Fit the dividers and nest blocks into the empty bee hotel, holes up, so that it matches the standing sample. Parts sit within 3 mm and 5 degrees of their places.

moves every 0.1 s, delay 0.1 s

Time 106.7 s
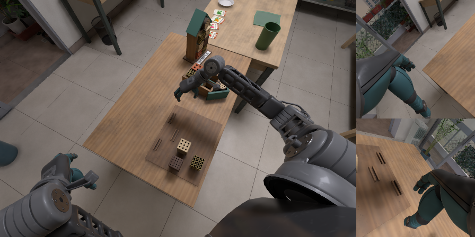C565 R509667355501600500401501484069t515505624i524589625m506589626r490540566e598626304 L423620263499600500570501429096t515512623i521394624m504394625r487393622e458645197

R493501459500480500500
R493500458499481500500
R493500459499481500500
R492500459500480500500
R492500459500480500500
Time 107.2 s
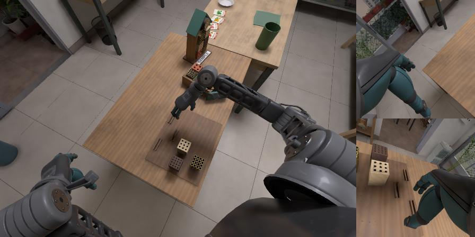C565 R505667334501600500413501451069t515505624i524589625m506589626r490540566e599626303 L423620263499600500570501429096t515512623i521394624m504394625r487393622e458645197

R493500459500480500500e493505498
R493500458499480500500
R493500458499481500500
R493500459499481500500
R493500459500480500500
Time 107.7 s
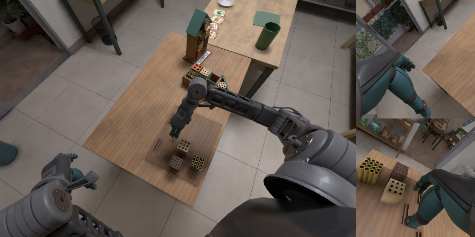C565 R500667313501600500436501423069t515505624i524589625m506589626r490540566e595628302 L423621263499600500570501429096t515512623i521394624m504394625r487393622e458645197

R492500458500480500500
R492500455500482500500
R492500454499485500500
R493500460499490500500
R495500471
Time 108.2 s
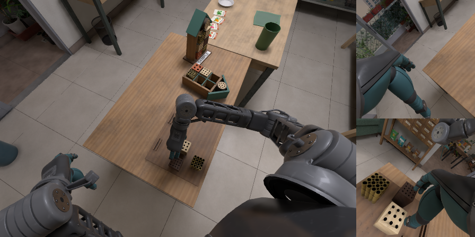C565 R496667290500600501464501407069t515505624i524589625m506589626r490540566e588632302 L423620263499600500570501429096t515512623i521394624m504394625r487393622e458645197

R497500485500499501500
R499500495
hold
hold
B499500499
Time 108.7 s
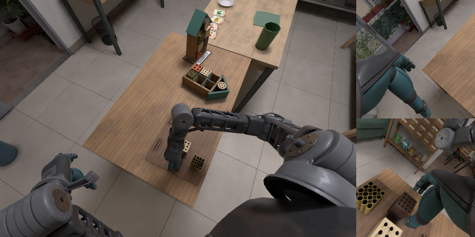C565 R494667283500600501468500405069t515505624i524589625m506589626r490540566e586634301 L423620263499600500570501429096t515512623i521394624m504394625r487393622e458645197

B492497489
B480493472
B469489456
B466488452
B472489461
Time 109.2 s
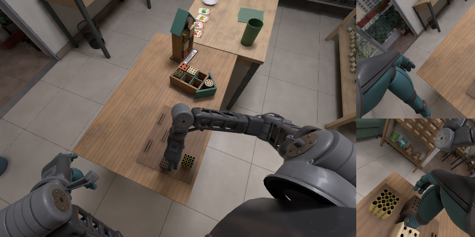C565 R501666280500600500467500406069t515505624i524589625m506589626r490540566e589633299 L429620261499600500569501428096t515512623i521394624m504394625r487393622e462644194

R497500500500500500500 B486494480
R496499501
hold
hold
hold
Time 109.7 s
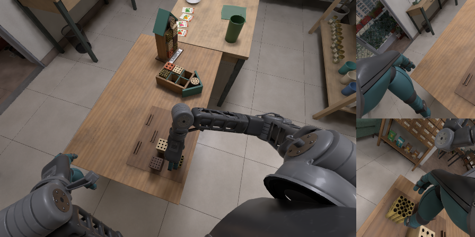C565 R499666280500600500469500405069t515505624i524589625m506589626r490540566e590634299 L427620260499600500571501429096t515512623i521394624m504394625r487393622e464645193

hold
hold
R499506500
R500512500
R500515500
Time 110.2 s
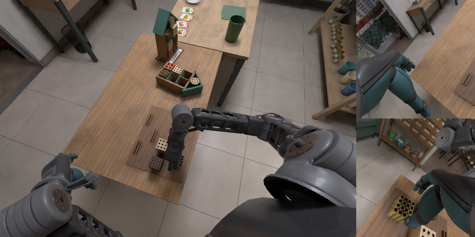C565 R499668280500600500469500405069t515505624i524589625m506589626r490540566e590634299 L428620260499600500571501429096t515512623i521394624m504394625r487393622e463645193

R500513500
R500508500
R500503500
hold
R500500500
R500501499
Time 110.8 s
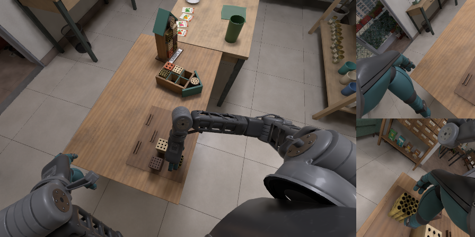C565 R499672280500600500469500405069t515505624i524589625m506589626r490540566e591634298 L428620260499600500571501429096t515512623i521394624m504394625r487393622e463645193

R500507497
R500514496
R500518497
R500517499
R500510500
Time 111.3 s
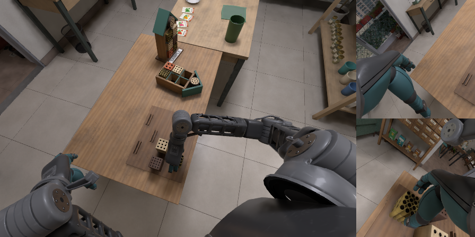C565 R499678278500600500469500405069t515505624i524589625m506589626r490540566e591635296 L428620260499600500571501429096t515512623i521394624m504394625r487393622e463645193

hold
hold
Rt500506500i500495500m500495500
hold
Ri500495500m500495500
Rt500505500i500495500m500495500
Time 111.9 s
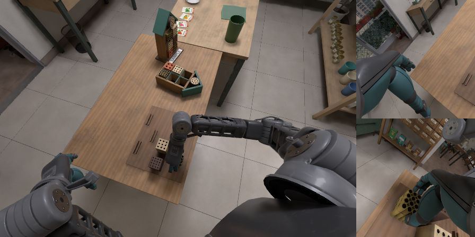C565 R499680278500600500469500405060t515510624i524584625m506585626r490540566e591635296 L428620260499600500571501429096t515512623i521394624m504394625r487393622e463645193

Ri500495500m500495500
Rt500504500i500495500m500495500
Rt500504500i500495500m500495500
Rt500499500i500499500m500498500
Rt500505500i500498500m500498499
Rt501511499i500496500m500496499r500500497
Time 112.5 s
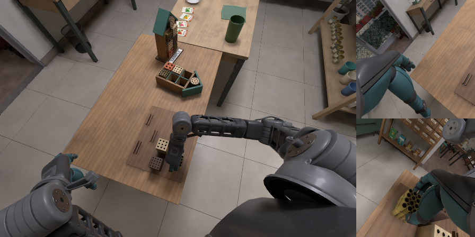C565 R499680278500600500469500405052t515512624i524579625m506579626r490540566e591635296 L428620260499600500571501429096t515512623i521394624m504394625r487393622e463645193

R500499500t501516498i499494499m500494498
R500488500r500500497
R500475501500501500500t501515498i499492499m500492498r500500497
R501462506500505500500
R502457513500509500500t500515498r500500497e504494507
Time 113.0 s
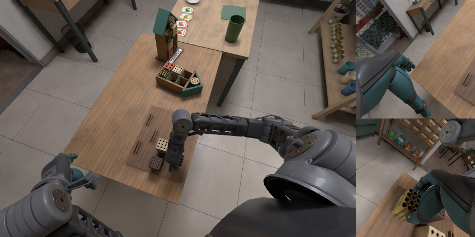C565 R499673279500600500468500405049t515514624i523578625m506578625r490540561e591634297 L428620260499600500571501429096t515512623i521394624m504394625r487393622e463645193

R503463519499514500500r500501497
R502474523499517500500
R502483524500519499500
R503488523500520500500t501515498r500501498
R503491523500520500500
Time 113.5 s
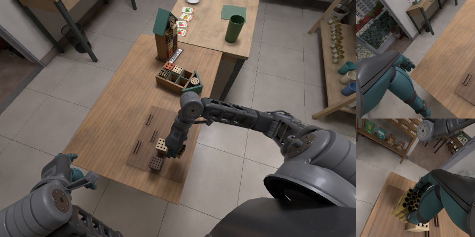C565 R500658289500600500443500418049t515514624i523578625m507578625r490541558e596631300 L428620260499600501571501429096t515512623i521394624m504394625r487393622e463645193

R503493524500519500500
R502494525500519500500r500501499e511498493
R502495525500520500500
R502497524500520500500
R503497525500519500500
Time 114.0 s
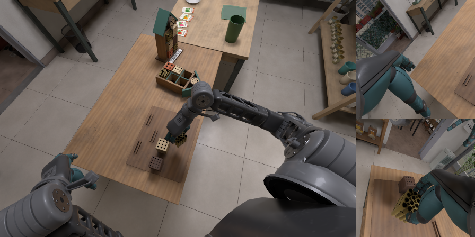C565 R502655302500600500418500443049t515514624i523578625m507578625r490543556e603629297 L428620259499600500571501429096t515512623i521394624m504394625r487393622e463645193

R503497526500519500500
R503498525500520500500
R502499524500520500500
R502499525500520500500
R502499526500519500500e500505492
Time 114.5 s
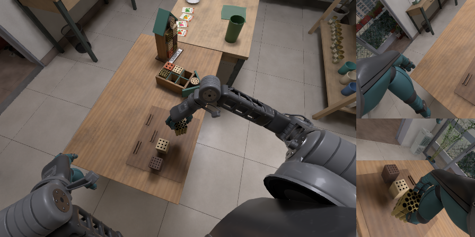C565 R503654315500600499403500475049t515514624i523578625m507578625r490543556e606628294 L428620259499600500571501429096t515512623i521394624m504394625r487393622e463645193

R503500525501519500500
R503500525501519500500
R503500525500520500500
R503499526500520500500
R502500525500520500500
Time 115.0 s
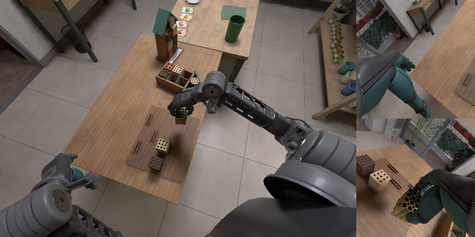C565 R505654328500600500401500510049t515514624i523578625m507578625r490543556e606630290 L428620260499600500571501429096t515512623i521394624m504394625r487393622e463645193

R502500525500519500500
R502500525500519500500
R503499526501519500500
R503499525501520500500
R503500525500520500500
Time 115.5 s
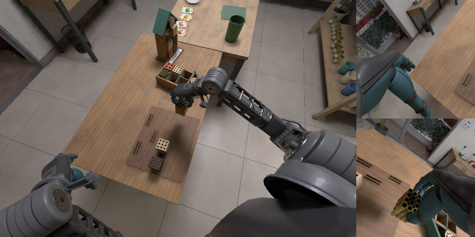C565 R507654341500600500410500544049t515514624i523578625m507578625r490543556e603633289 L428620260499600500571501429096t515512623i521394624m504394625r487393622e463645193

R502500525500520500500
R502499526500519500500
R502499525500519500500
R503500526500519500500
R503500526501520500500
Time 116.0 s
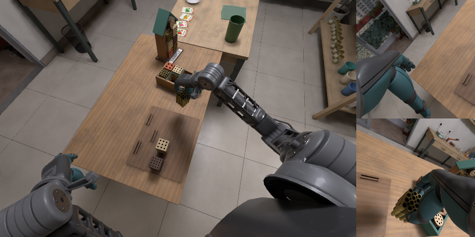C565 R508654354500600499431500572049t515514624i523578625m507578625r490543556e596636289 L428620260499600500571501429096t515512623i521394624m504394625r487393622e463645193

R503500525500520499500
R502500525500519500500
R502499526500519500500
R503500526500520500500
R503499525500520500500
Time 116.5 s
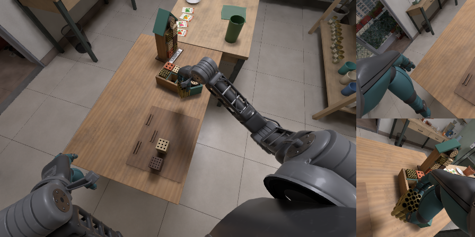C565 R509654367500600499460500592049t515514624i523578625m507578625r490543556e587638292 L428620259499600500571501429096t515512623i521394624m504394625r487393622e463645193

R503500525501519500500
R502500525501519499500
R503500526500520499500
R502499526500520500500
R503499526500520500500
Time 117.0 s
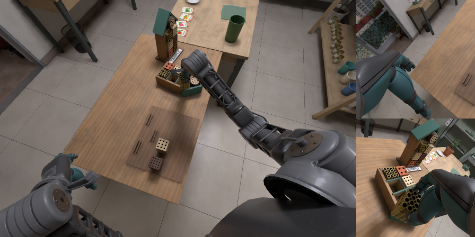C565 R511654380500600500495501600049t515514624i523578625m507578625r490543556e576638297 L428620260499600500571501429096t515512623i521394624m504394625r487393622e463645193

R503500525500519500500
R503500525500519500500
R503499527501519500500
R503499529501520500500
R503502534500519500500
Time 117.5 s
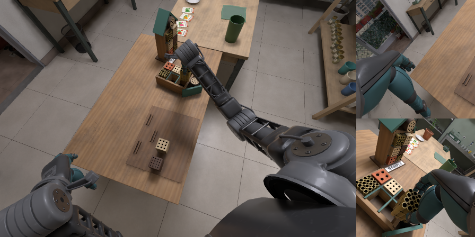C565 R513654393500600500529500596049t515514624i523578625m507578625r490543556e564635304 L428620260499600500571501429096t515512623i521394624m504394625r487393622e463645193

R504505537500517500500t502515498i500492499m499492499
R504511530500511500500
R503515518501505500500
R501513506
hold
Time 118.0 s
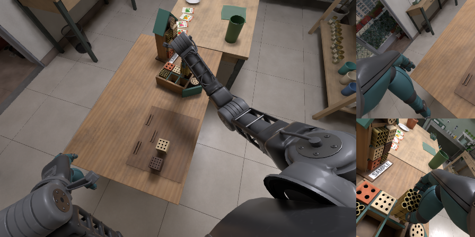C565 R514659407500600500548500588049t516514624i524578625m506578626r490543556e554628311 L428620259499600500571501429096t515512623i521394624m504394625r487393622e463645193

hold
hold
R503501500499499499500
R505502500498499498500
R504504500
